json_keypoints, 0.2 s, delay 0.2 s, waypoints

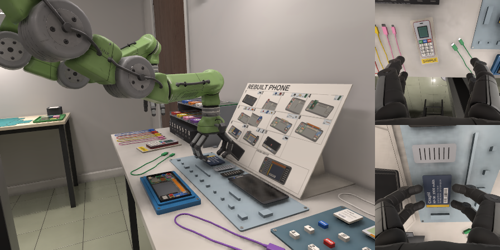R 566 32 23, 0 0 -100, -100 0 0, 53, tips 18 -34 134, 18 35 134, -18 34 134, -18 -34 134. L 432 290 173, 0 0 -100, 0 -100 0, 126, tips 18 74 147, 18 -74 147, -18 -74 147, -18 74 147. Base. Camera 207 -693 303, 34 92 -19, 93 -36 -5
{"right": {"points": [565.2, 32.1, 142.9, 602.1, 32.2, 23.1, 529.1, 32.0, 22.8], "thumb": [18.4, -34.5, 133.9], "index": [18.4, 34.5, 133.9], "middle": [-18.4, 34.3, 134.0], "ring": [-18.4, -34.2, 133.9]}, "left": {"points": [431.8, 289.9, 292.7, 431.6, 216.9, 172.7, 431.8, 363.0, 172.7], "thumb": [18.4, 74.0, 146.6], "index": [18.4, -74.1, 146.5], "middle": [-18.4, -74.1, 146.5], "ring": [-18.4, 74.1, 146.5]}, "base": [0.0, 0.0, 0.000]}

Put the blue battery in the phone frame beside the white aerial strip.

{"right": {"points": [565.3, 32.2, 138.8, 602.6, 32.0, 18.9, 528.5, 32.3, 18.7], "thumb": [18.4, -35.4, 134.9], "index": [18.4, 34.7, 133.8], "middle": [-18.4, 34.2, 134.1], "ring": [-18.4, -34.1, 134.1]}, "left": {"points": [432.1, 289.2, 292.7, 432.1, 216.2, 172.6, 432.2, 362.3, 172.7]}, "base": [0.2, -0.1, -0.001]}
